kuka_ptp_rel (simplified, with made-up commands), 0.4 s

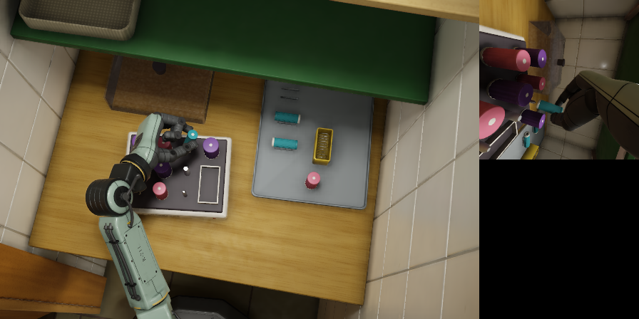R joints -55 6 114 -45 -76 -23, 518 310 997, 63 -51 -59, 63 78 0, 6, tips 20 39 149, 22 75 150, 8 54 76, -13 51 67. Torso joints 692. Base. Camera 261 -8 2273, 21 15 -97, 57 -82 0

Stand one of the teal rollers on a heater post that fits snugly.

PTP_REL {A1 -0.15, A2 -1.76, A3 -0.39, A4 -0.97, A5 2.97, A6 3.39}
GRIP(0.0)
